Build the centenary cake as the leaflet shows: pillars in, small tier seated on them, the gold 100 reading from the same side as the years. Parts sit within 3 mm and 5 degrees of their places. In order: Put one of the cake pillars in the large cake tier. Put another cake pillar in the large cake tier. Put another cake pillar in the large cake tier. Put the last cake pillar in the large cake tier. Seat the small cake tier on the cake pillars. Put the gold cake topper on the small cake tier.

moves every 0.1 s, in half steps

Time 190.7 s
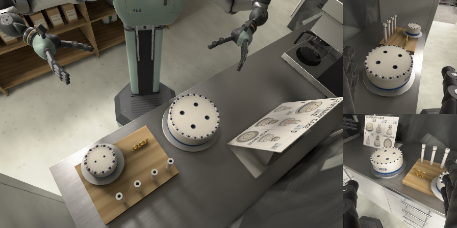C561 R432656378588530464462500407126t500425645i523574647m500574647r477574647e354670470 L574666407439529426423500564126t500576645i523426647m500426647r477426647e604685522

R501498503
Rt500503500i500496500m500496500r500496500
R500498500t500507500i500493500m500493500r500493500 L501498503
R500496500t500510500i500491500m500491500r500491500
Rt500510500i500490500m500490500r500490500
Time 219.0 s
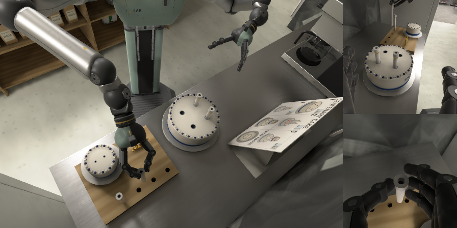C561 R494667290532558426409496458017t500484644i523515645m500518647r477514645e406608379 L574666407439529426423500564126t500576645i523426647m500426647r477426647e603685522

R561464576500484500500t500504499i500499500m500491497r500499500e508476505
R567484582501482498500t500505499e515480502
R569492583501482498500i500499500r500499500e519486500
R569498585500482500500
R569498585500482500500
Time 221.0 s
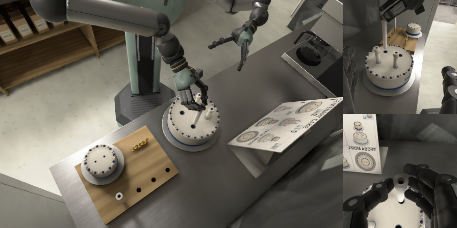C561 R543666347556559441429496430017t500483644i523513645m500518647r477513645e432598378 L575666407439529426423500564126t500576645i523426647m500426647r477426647e603685522

R502526504498500503500
R501532503
R498532503
R495540504
R495548504
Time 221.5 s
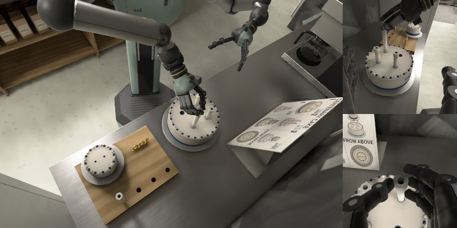C561 R544676348555559441429495430017t500483644i523513645m500518647r477513645e435603376 L575666407439529426423500564126t500576645i523426647m500426647r477426647e603685522

R496556502
R499564502t500504499i500499500m500493498r500499500
R499554502t500501500i500499500m500498500r500499500
R496540502t500499500i500501500m500501500r500501500
R496522502
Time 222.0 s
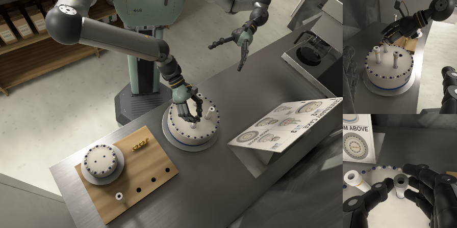C561 R544691348555559441429495430019t500482645i523513645m500519647r477513645e437612373 L575666407439529426423500564126t500576645i523426647m500426647r477426647e603685522

Rt500499500i500502500m500501500r500502500
Rt500499500i500502500r500502500
R497498501t500497500i500504500m500503500r500504500
Rt500496500i500504500r500504500
Ri500504501r500504501
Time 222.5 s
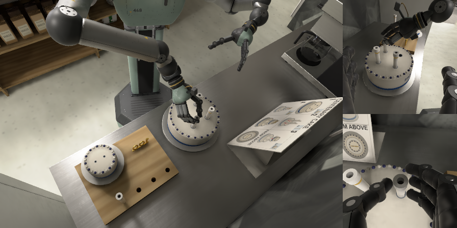C561 R544691348555559441429495430025t500479645i523517645m500522647r477517645e437613373 L575666407439529426423500564126t500576645i523426647m500426647r477426647e603685522

R496496502t500498500m500499499
R493484507t500496500i500506501m500502499r500506501
R486468510500502500500t500493500i500508500m500505499r500508500
R470450510500506500500i500507500m500505500r500507500
R453442499500510500500
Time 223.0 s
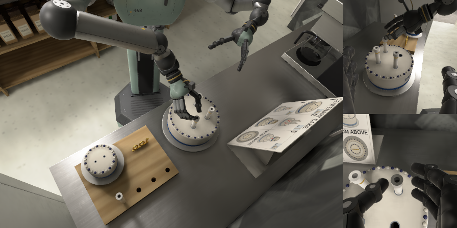C561 R539683349553559439427495432035t500473645i523526646m500526646r477526646e435608374 L575666407439529426423500564126t500576645i523426647m500426647r477426647e603685522

R440462472500514500500
R427488443500516500500e447490505
R424502429500516500500
R425504427500518500500
R424506429500520500500
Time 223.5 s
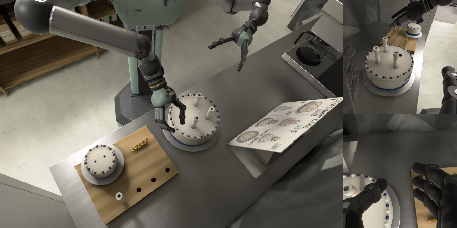C561 R520681332543559432417495444037t500471645i523527646m500526647r477527646e421606376 L574666407439529426423500564126t500576645i523426647m500426647r477426647e603685522

R426504433498518499500
R425502432498518499500
R426504430500520500500
R426504430501520498500
R426504430501520498500
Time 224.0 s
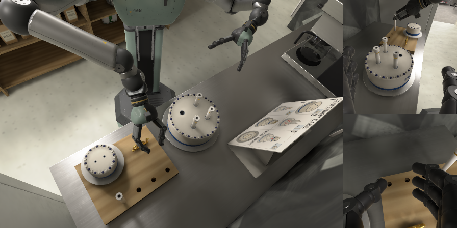C561 R499682312530559425408496460037t500471645i523527646m500526647r477527646e409609377 L575666407439529426423500564126t500576645i523426647m500426647r477426647e603685522

R424504429500518500500e474506507
R424504429500518500500
R426502430498516499500
R427504431498514499500
R430510431500512500500
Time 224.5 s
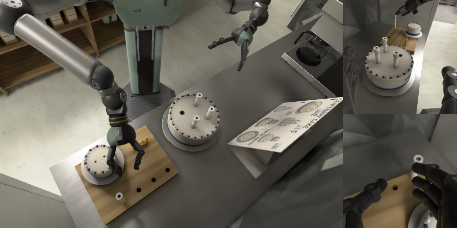C561 R479684292519559421403497474037t500471645i523527646m500526647r477527646e402612379 L574666407439529426423500564126t500576645i523426647m500426647r477426647e603685522

R440514437500510500500
R465518455
R485520472
R496510488
R498502499
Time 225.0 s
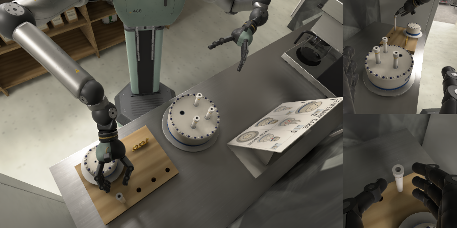C561 R473688282516559421403497477037t500471645i523527646m500526647r477527646e401616378 L574666407439529426423500564126t500576645i523426647m500426647r477426647e603685522

hold
hold
R501506494t500501500i500499500m500498500r500499500
R505514484i500500501m500499500r500500501
R508518476t500504499i500498500m500498499r500498500
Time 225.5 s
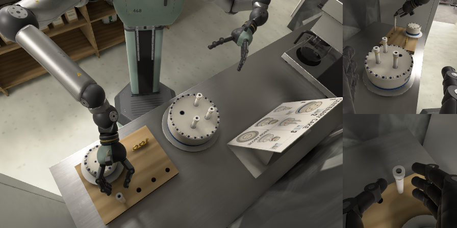C561 R474690280516559421403497477035t500472645i523527647m500525647r477526647e403618377 L574666407439529426423500564126t500576645i523426647m500426647r477426647e603685522

R507518474t500502500i500498500m500499500r500498500
R505516477t500502500m500499500
R503512483t500504499i500497499m500497500r500497499
R501506491t500502500i500497500m500498500r500497500
R498502496t500504500i500494500m500495500r500495500
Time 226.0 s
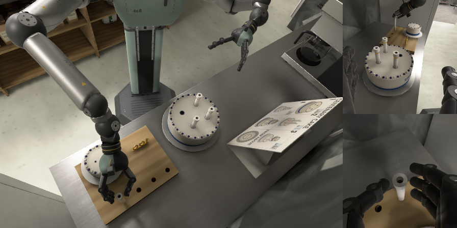C561 R475694274516559421403497477029t500476644i523523646m500523646r477523646e407621375 L574666407439529426423500564126t500576645i523426647m500426647r477426647e603685522

Rt500507501i500492501r500492501
Rt500503501i500496500m500496500r500496500
R499498502t500504500i500495500m500496500r500495500
Rt500504500m500496500
Rt500501500i500499500m500501500r500499500
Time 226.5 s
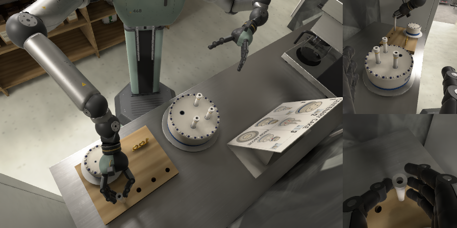C561 R475694274516559421403497477019t500481645i523515647m500518647r477516647e408621375 L574666407439529426423500564126t500576645i523426647m500426647r477426647e603685522

R498496503t500503499i500499500m500499500r500499500
R498476503500498500500t500506498i500498499m500497499r500498499
R497452501500496500500t500507497i500497498m500495498r500497498
R499424502500494500500i500497499r500497499
R500404507500490500500t500506498i500497499m500493498r500497499
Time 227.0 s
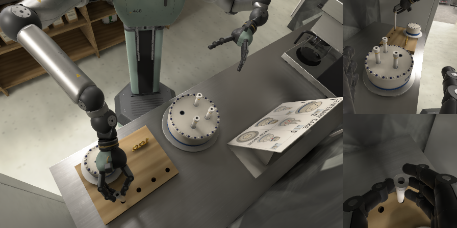C561 R475682274519559421404497474017t500484644i523513645m500519646r477513645e406616376 L574666407439529426423500564126t500576645i523426647m500426647r477426647e603685522

R511398521500488500500i500498500r500498500e483446520
R522406540500486500500e485448521
R536428563500486500500t500504499m500492498e483458520
R548460582501484498500e485472517
R553480589501484498500
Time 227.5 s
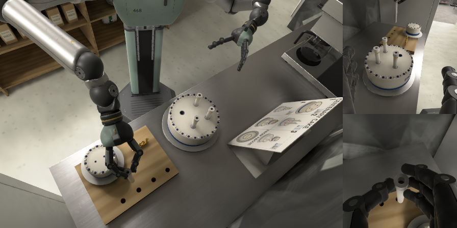C561 R485664290530558425408497460017t500484644i523511645m500519647r477511645e400604382 L574666407439529426423500564126t500576645i523426647m500426647r477426647e603685522

R557494594500484500500t500505499
R556498591500482500500
R556500596500482500500
R554498595500482500500
R557498597503482499500
